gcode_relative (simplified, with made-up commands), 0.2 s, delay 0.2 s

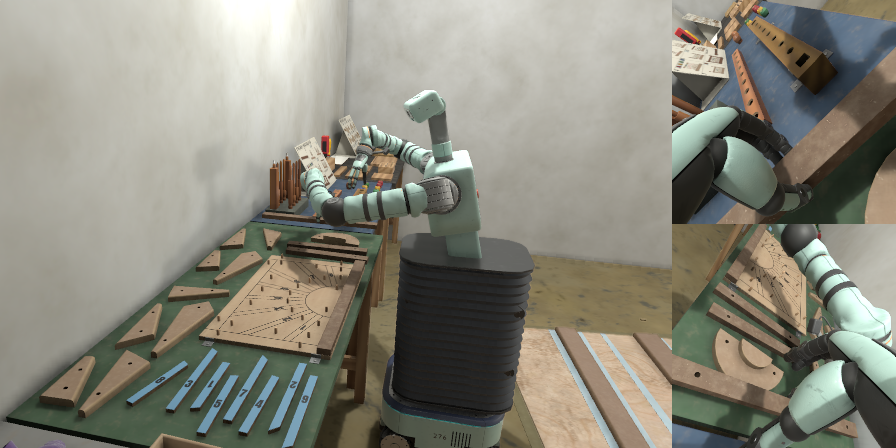R 401 -153 195, 0 0 -100, 35 94 0, 81, tips 13 -10 103, 18 89 104, 3 90 105. L 542 -93 56, 0 0 -100, -5 100 0, 28, tips 13 -19 104, 17 -59 105, 3 -60 105. Base. Camera 127 1631 638, 19 -93 -32, -98 -21 4

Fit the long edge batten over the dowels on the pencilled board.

T1 G91 G1 X0.1 Y0.4 Z0.0
T2 G91 G1 X6.2 Y47.3 Z0.2 A-0.1 B0.3 C7.1 S13.1
